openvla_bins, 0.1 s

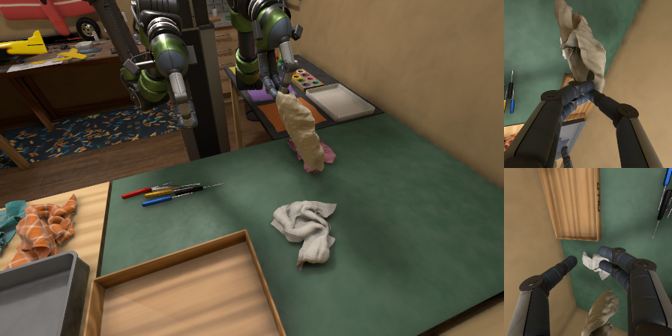R -130 -96 463, 19 94 29, -27 -24 93, 31, tips 0 -25 146, 12 23 146, -12 24 147. L 63 -166 487, 20 95 26, 51 13 -85, 0, tips 0 3 144, 12 0 145, -12 -6 148. Base. Camera 600, -4 -71 -70

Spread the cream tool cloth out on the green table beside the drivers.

122 129 127 128 128 128 61 128 128 128 128 128 128 128 128 128 122 126 125 126 127 128 1 128 128 128 128 128 128 128 128 128 128 128 128
